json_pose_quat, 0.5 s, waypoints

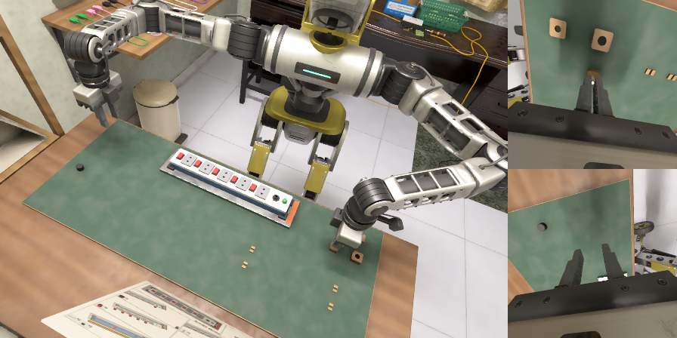R 339 -501 132, 0 0 -100, -99 11 0, 32. L 427 181 52, 0 0 -100, 99 -10 0, 5. Base. Camera 824 10 728, -62 -11 -78, -31 94 11
{"right": {"position": [0.339, -0.501, 0.132], "rotation": [0.001, 0.668, -0.744, 0.001], "gripper": 0.032}, "left": {"position": [0.427, 0.181, 0.052], "rotation": [0.002, -0.743, -0.670, 0.000], "gripper": 0.005}, "base": [0.000, 0.000, 0.000]}

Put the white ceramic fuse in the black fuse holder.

{"left": {"position": [0.423, 0.171, 0.089], "gripper": 0.006}}
